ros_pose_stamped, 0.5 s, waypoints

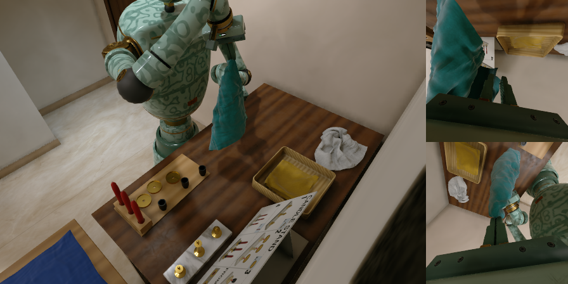R 424 -63 495, -2 40 -92, -81 -54 -22, 1. L 445 -15 225, 82 -39 -42, 43 90 0, 15. Base. Camera 897 -651 897, -48 50 -72, 74 67 -2
right_pose: {position: {x: 0.4245, y: -0.0626, z: 0.4952}, orientation: {x: -0.873, y: 0.442, z: 0.100, w: 0.179}}
right_gripper: {position: 0.0012}
left_pose: {position: {x: 0.4452, y: -0.0149, z: 0.2254}, orientation: {x: 0.185, y: 0.822, z: -0.118, w: 0.525}}
left_gripper: {position: 0.0155}
base: {forward: 0.0000, left: 0.0000, turn_left: 0.000}

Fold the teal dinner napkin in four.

right_pose: {position: {x: 0.4244, y: -0.0626, z: 0.4953}, orientation: {x: -0.873, y: 0.442, z: 0.100, w: 0.179}}
right_gripper: {position: 0.0000}
left_pose: {position: {x: 0.4454, y: -0.0153, z: 0.2254}, orientation: {x: 0.185, y: 0.822, z: -0.117, w: 0.525}}
left_gripper: {position: 0.0117}
